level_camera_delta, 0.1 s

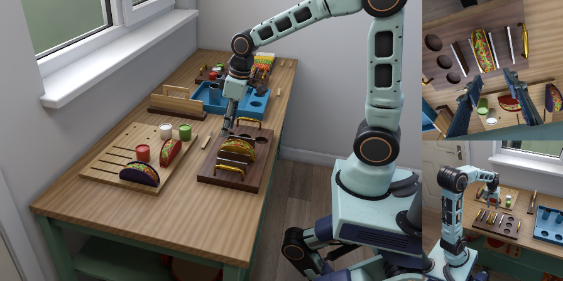R 65 554 945, -13 99 4, -29 0 -96, 50. Base. Camera 707, 1 54 84, 100 -2 0

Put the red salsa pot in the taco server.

R448491500500501500512 B500500500
